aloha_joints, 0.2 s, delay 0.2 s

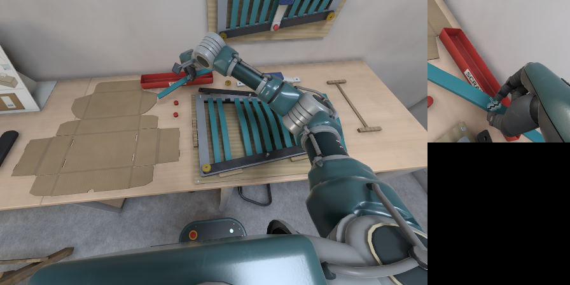R joints 66 22 -63 83 43 -58 25, 687 34 97, 21 6 -98, 84 50 21, 7, tips 15 31 124, 15 62 126, 7 45 62, -10 42 56, -22 42 51. Torso joints 600. Base. Head -6 60. Camera 120 -9 535, 49 -5 -87, -10 -100 0
[1.144, 0.389, -1.101, 1.444, 0.745, -1.018, 0.432, 0.08, 0.015, 0.031, 0.124, 0.015, 0.062, 0.126, 0.007, 0.045, 0.062, -0.010, 0.042, 0.056, -0.022, 0.042, 0.051, 0.600, 0.000, 0.000, 0.000, -0.100, 1.051]

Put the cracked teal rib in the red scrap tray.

[1.166, 0.055, -1.099, 1.045, 0.307, -1.044, 0.863, 0.00, 0.017, 0.050, 0.117, 0.019, 0.042, 0.118, 0.007, 0.045, 0.062, -0.010, 0.042, 0.056, -0.021, 0.042, 0.051, 0.600, 0.000, 0.000, 0.000, -0.099, 1.051]
